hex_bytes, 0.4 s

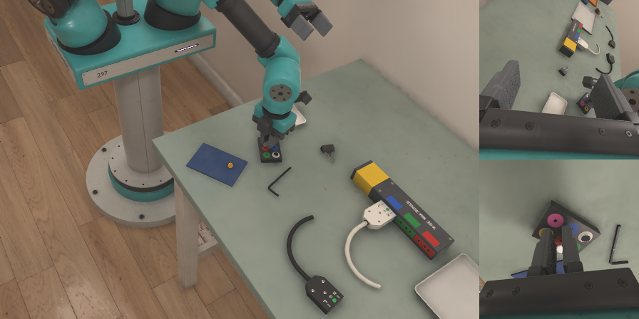R 150 831 780, 0 100 0, 75 0 -66, 12. L 254 644 1001, 63 31 -71, -64 -32 -70, 94. Camera 869, 7 76 65, 100 -9 0

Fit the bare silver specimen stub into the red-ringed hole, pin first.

80E80983B800800800E92800800800800800800000
